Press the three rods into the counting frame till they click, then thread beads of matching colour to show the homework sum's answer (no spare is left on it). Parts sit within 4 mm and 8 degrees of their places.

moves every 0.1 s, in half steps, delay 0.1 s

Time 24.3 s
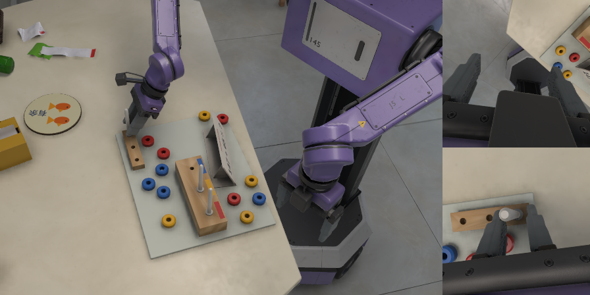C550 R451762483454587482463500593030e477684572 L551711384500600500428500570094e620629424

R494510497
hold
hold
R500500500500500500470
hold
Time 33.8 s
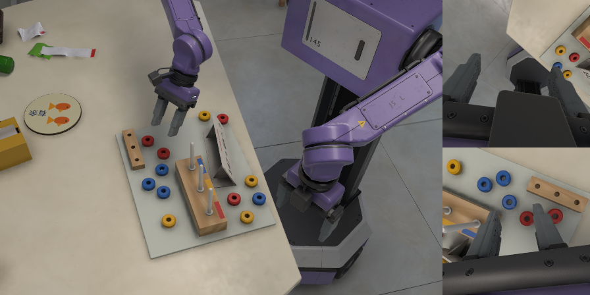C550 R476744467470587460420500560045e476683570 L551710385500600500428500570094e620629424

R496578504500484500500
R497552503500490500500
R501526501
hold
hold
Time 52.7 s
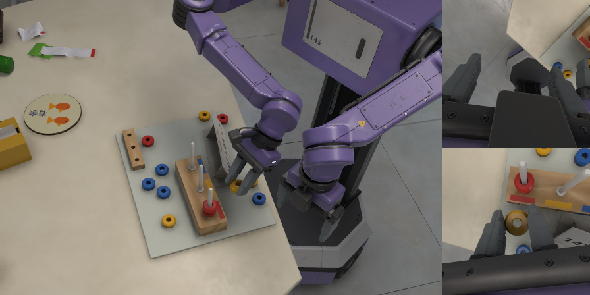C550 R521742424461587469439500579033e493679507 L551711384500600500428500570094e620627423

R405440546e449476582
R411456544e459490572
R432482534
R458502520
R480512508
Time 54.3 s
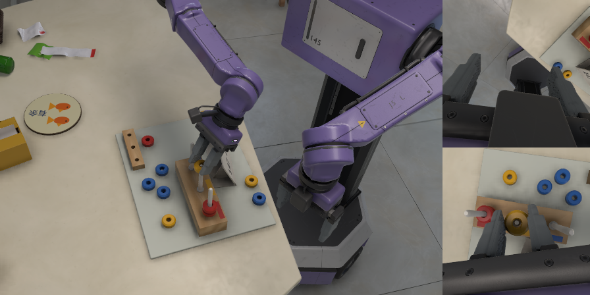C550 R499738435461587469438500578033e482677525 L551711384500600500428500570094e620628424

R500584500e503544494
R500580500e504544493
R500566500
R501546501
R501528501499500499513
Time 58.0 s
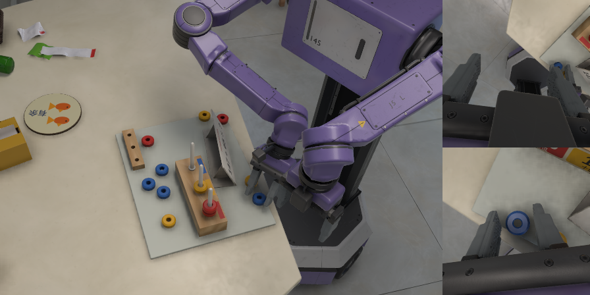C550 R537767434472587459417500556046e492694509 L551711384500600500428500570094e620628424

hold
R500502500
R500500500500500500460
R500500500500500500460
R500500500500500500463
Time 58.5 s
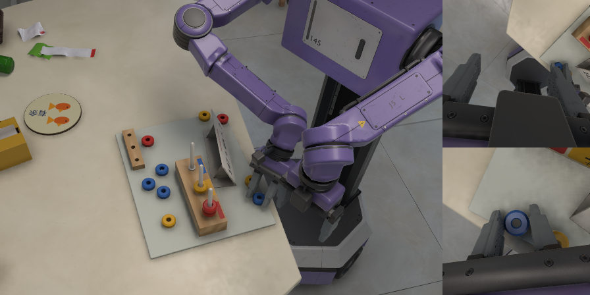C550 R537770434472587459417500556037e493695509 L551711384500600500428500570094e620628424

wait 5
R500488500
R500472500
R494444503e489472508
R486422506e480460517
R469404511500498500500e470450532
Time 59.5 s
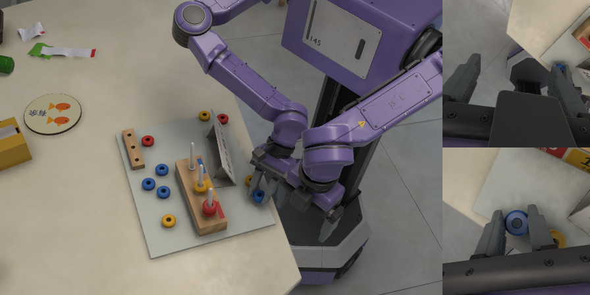C550 R537765434472587459417500556032e492692509 L551711384500600500428500570094e620628424

R453396518e462440547 Le500504500
R433400524e456442564 Le500504500
R419412532500498500500e453452580
R407422536e456462589
R399432538500498500500e459472597 Le499498501
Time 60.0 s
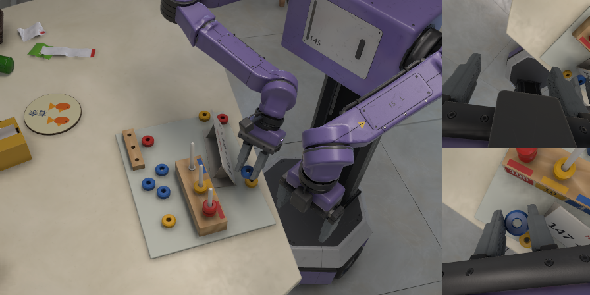C550 R526745438473587458416500555032e484681520 L551711384500600500428500570094e620628424

R394442541501498501500e466480599
R392454542e471492602
R395460539
R407474537500498500500
R431492527
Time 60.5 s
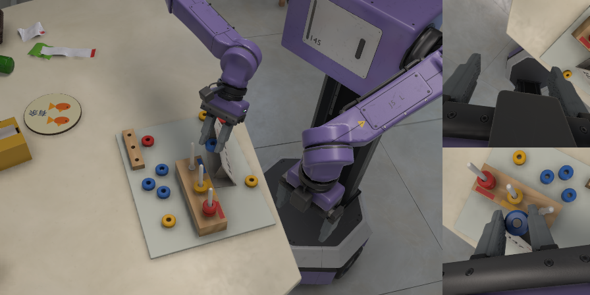C550 R504732447473587458416500554032e476677542 L551711384500600500428500570094e620628424

R456506518
R479510507
hold
hold
hold
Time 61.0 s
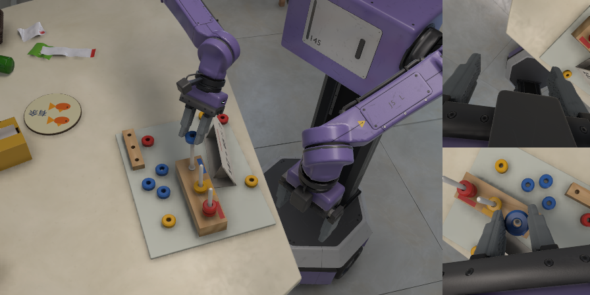C550 R494732451474587457415500553032e475678551 L551711384500600500428500570094e620628424

R501500501
R501502501
R501510499
R501520499
R501528499
R500536500e499524499
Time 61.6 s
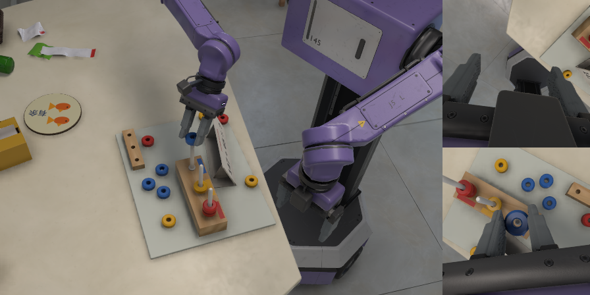C550 R494733450474587457415500553032e475678550 L551711384500600500428500570094e620628424

R500546500
R500560500
R500576500
R500584500
R501580501e503536492
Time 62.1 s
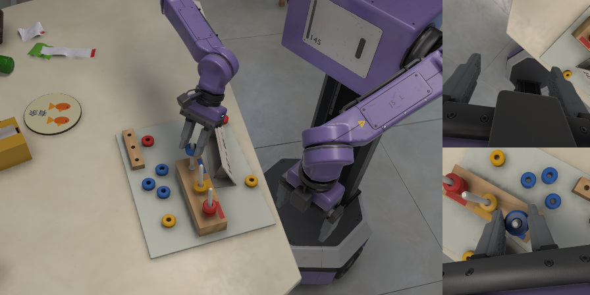C550 R494744450474587458415500553032e475684549 L551711384500600500428500570094e620627424

R503566500e501532496
R500546500e503526494
R500528500500500500513e503518494
Re501510499
hold
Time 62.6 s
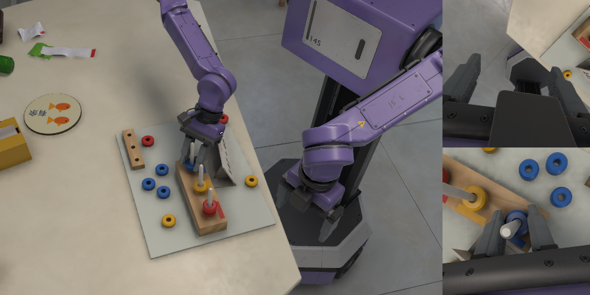C550 R494758450474587458415500553044e475690548 L551711384500600500428500570094e620628424

R500500500
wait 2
R500492500500504500500
R499480501500510500500
R497458500500522500500
R494440500500530500500
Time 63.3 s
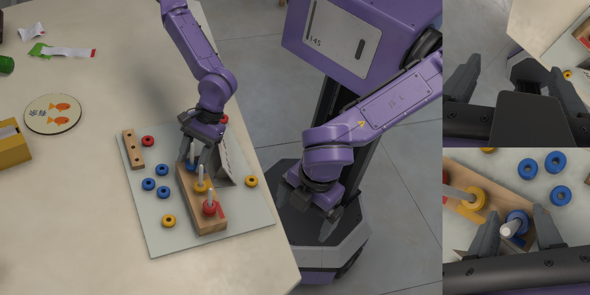C550 R494757451472587459417500556045e476690548 L551711384500600500428500570094e620628424

R490424499500538500500
R480420497500544500500e501460470
R462428493501548501500e504462470
R445444487501548501500e506472469
R431476484500546500500
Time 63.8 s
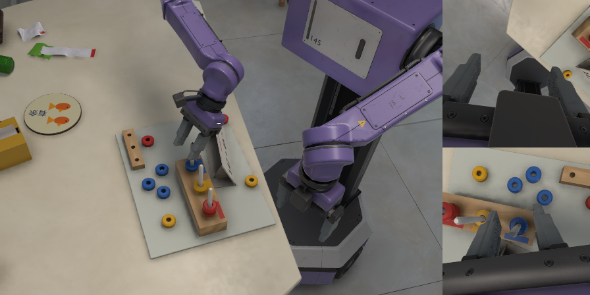C550 R489741450461587469438500578045e476682543 L551710384500600500428500570094e620628424

R425510481500546500500
R424536483500546500500
R429550483500546500500
R438560486500546500500e514526455
R445566487500546500500e517532449
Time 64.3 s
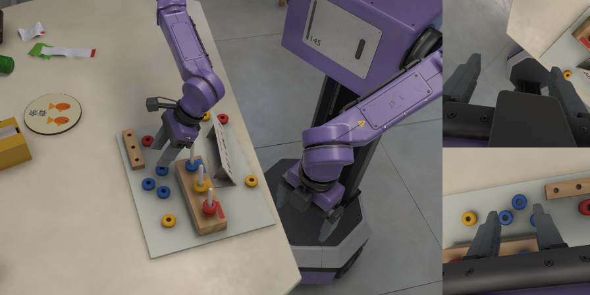C550 R473745446453587485469500595045e478681535 L551711384500600500428500570094e620628424

R456570490499544501500e519536453
R467568496499540501500e519532456
R482558499499530501500e516528468
R493542501500520500500
R497520500500510500500
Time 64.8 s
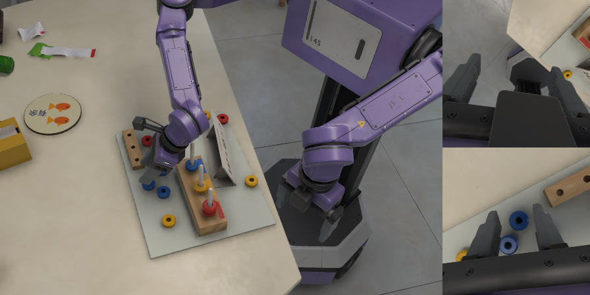C550 R465759444450587499498500600045e481688525 L551711384500600500428500570094e620628424

hold
hold
hold
R500508500
R501516499
R503532500
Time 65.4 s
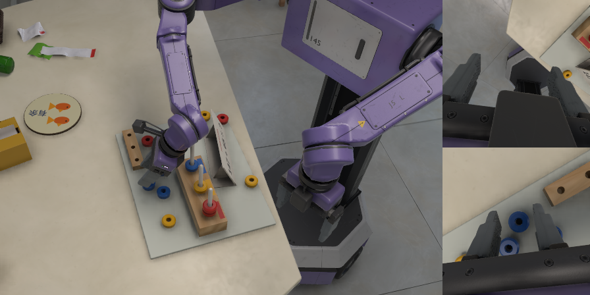C550 R465761444450587500501500600045e482689524 L551711384500600500428500570094e620628424

R501542499
R500540500
R500532500
hold
hold
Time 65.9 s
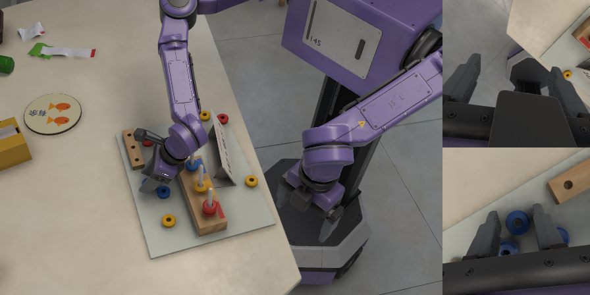C550 R465769444450587501501500600045e483692522 L551711384500600500428500570094e620628424

hold
R501500501500500500460
R500500500500500500460
R500500500500500500460
hold
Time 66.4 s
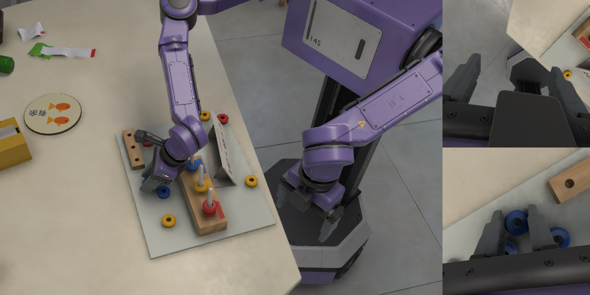C550 R466770444450587501501500600033e483692522 L551711384500600500428500570094e620628424

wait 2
R500488500e499502501
R500472500e496496507
R500444500
R501418501
R501394501e489450514
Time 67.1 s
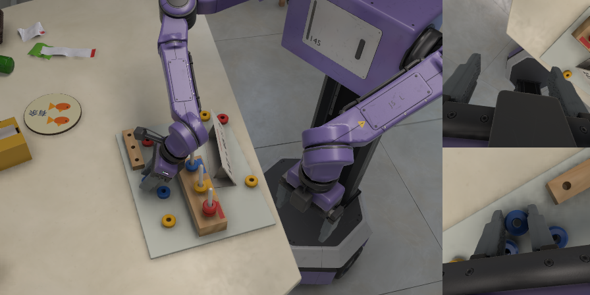C550 R466766444450587500501500600033e483691523 L551711384500600500428500570094e620628424

R510384504501496501500e487446518
R535390510501486501500e489446525
R565402517501476501500e487450532
R589416524500470500500
R598424527501468499500
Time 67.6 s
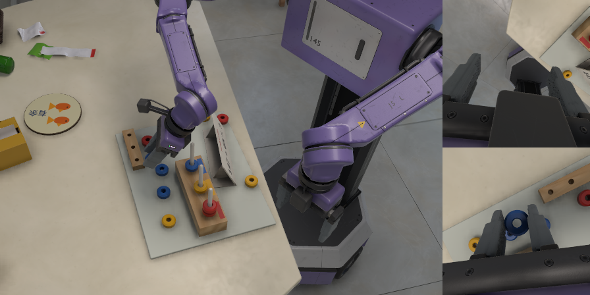C550 R471743446450586497494500600033e480680528 L551711384500600500428500570094e620628424

R600440527501468499500
R593458526503472500500e500472511
R569484519503478500500e500490506
R544504513501486499500
R520510506
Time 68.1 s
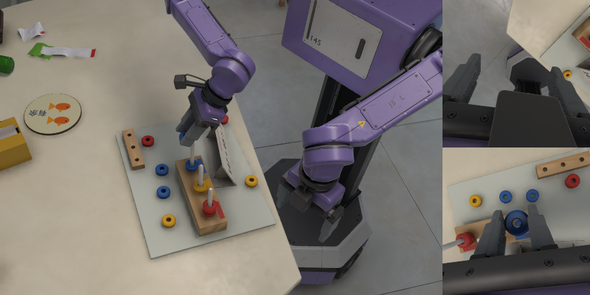C550 R491730451451586486472500596033e479672532 L551711384500600500428500570094e620628424

hold
hold
hold
hold
R501510499
R501520499
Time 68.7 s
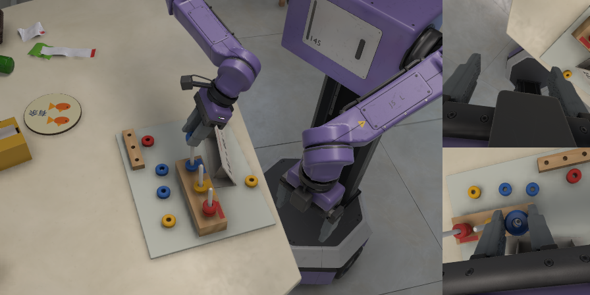C550 R493732452453587485469500595033e479673533 L551711384500600500428500570094e620628424

R501532499
R500536500
R500544500e499530496
R500550500
R500562500
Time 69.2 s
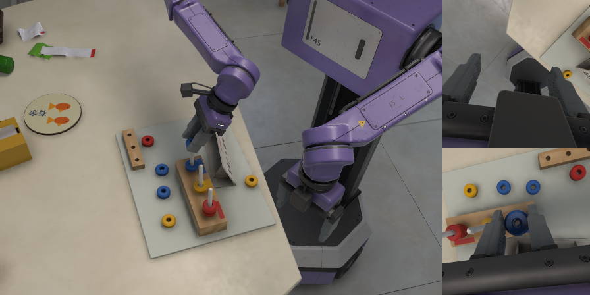C550 R493738451452587485470500595033e479676532 L551711384500600500428500570094e620628424

R500568500
R500564500
R500554500e501528496
R500538500e500522500
R500524500500500500513e500516500
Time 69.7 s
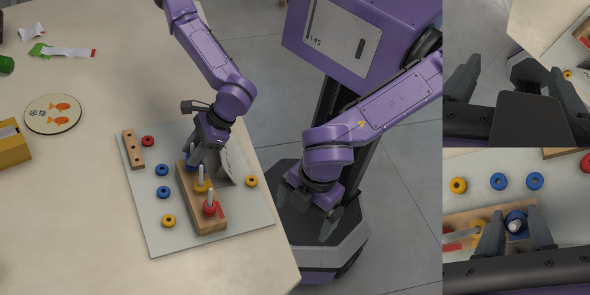C550 R493751451453587485470500595033e479683530 L551711384500600500428500570094e620628424

Re500506500
hold
hold
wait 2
R500490500
R501476501
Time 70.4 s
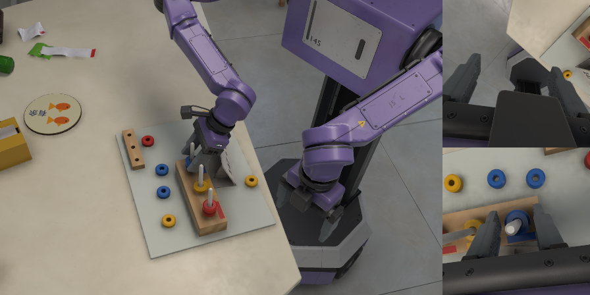C550 R493755451453587485469500595046e479685530 L551711384500600500428500570094e620628424

R503452500
R507432501e497466508
R525416509e501458501
R549412519e503450500
R571412523e511440486
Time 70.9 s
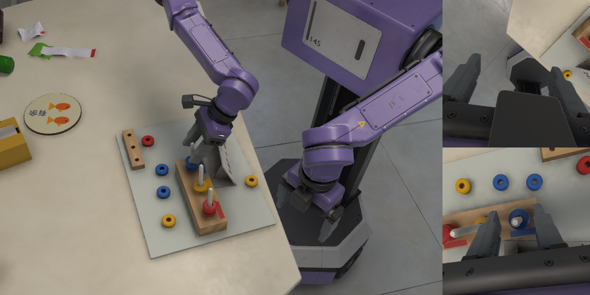C550 R494746451453587485469500595046e479679531 L551711384500600500428500570094e620628424

R581420527
R578428524
R571440523
R552456519501500501500
R535470513
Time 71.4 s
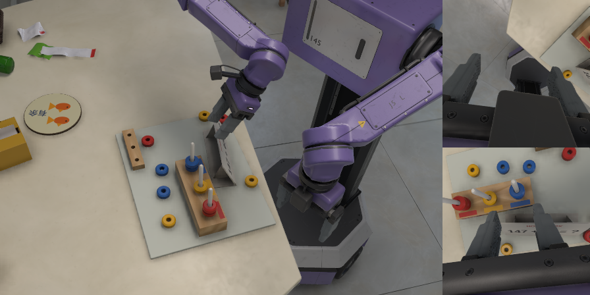C550 R510727457452587484469500595046e482666528 L551711384500600500428500570094e620628424

R517484506
hold
hold
hold
hold
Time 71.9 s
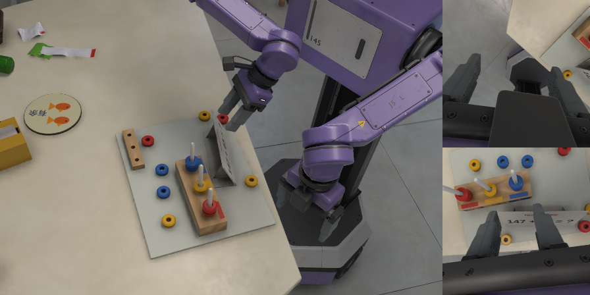C550 R515723458452586485469500595046e484661527 L551711384500600500428500570094e620628424

hold
hold
hold
hold
hold
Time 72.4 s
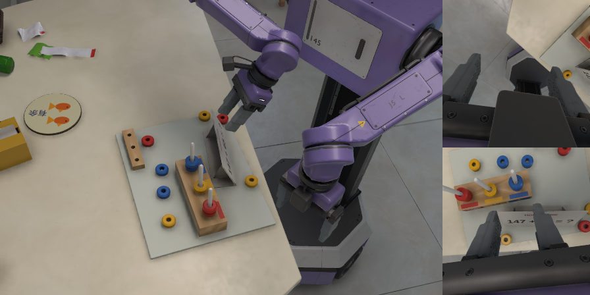C550 R515723458452586485469500595046e484661527 L551711384500600500428500570094e620628424

hold
hold
hold
hold
hold
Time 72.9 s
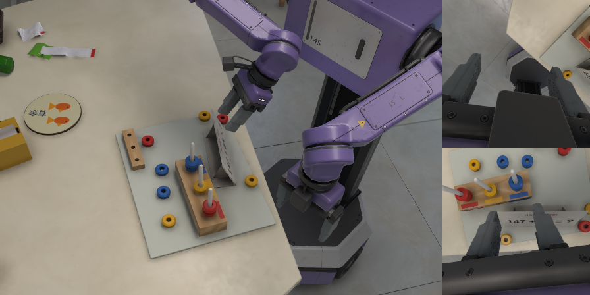C550 R515723458452586485469500595046e484661527 L551711384500600500428500570094e620628424

done
